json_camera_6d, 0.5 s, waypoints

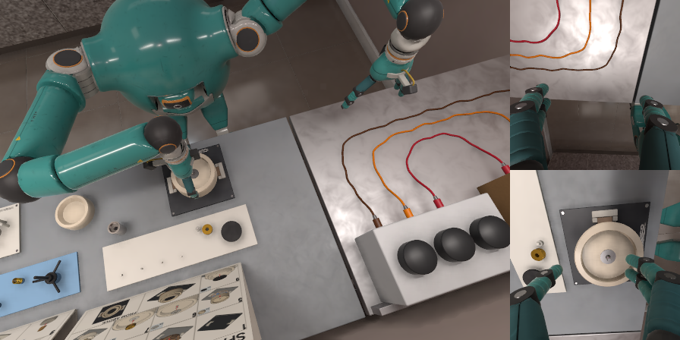R -173 15 793, 3 36 93, -27 -90 36, 92, tips 0 -57 146, 12 52 147, -12 52 147. L 301 -187 743, 3 36 93, -96 28 -8, 126, tips 0 75 145, 12 -74 147, -12 -74 147. Base. Camera 840, -3 -36 -93
{"right": {"position": [-0.173, 0.015, 0.793], "rotation": [-0.964, 0.257, -0.071, -0.265, -0.896, 0.355], "gripper": 0.092, "thumb": [0.000, -0.057, 0.146], "index": [0.012, 0.052, 0.147], "middle": [-0.012, 0.052, 0.147]}, "left": {"position": [0.301, -0.187, 0.743], "rotation": [0.295, 0.888, -0.353, -0.955, 0.284, -0.083], "gripper": 0.126, "thumb": [0.000, 0.075, 0.145], "index": [0.012, -0.074, 0.147], "middle": [-0.012, -0.074, 0.147]}, "base": [0.000, 0.000, 0.000]}

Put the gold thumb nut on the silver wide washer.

{"right": {"position": [-0.158, 0.066, 0.774], "rotation": [-0.978, 0.203, -0.051, -0.208, -0.908, 0.363], "gripper": 0.058, "thumb": [0.000, -0.042, 0.146], "index": [0.012, 0.030, 0.147], "middle": [-0.012, 0.031, 0.147]}, "left": {"position": [0.301, -0.187, 0.743], "rotation": [0.295, 0.888, -0.353, -0.955, 0.284, -0.083], "gripper": 0.126, "thumb": [0.000, 0.075, 0.145], "index": [0.012, -0.074, 0.147], "middle": [-0.012, -0.074, 0.147]}, "base": [0.000, 0.000, 0.000]}
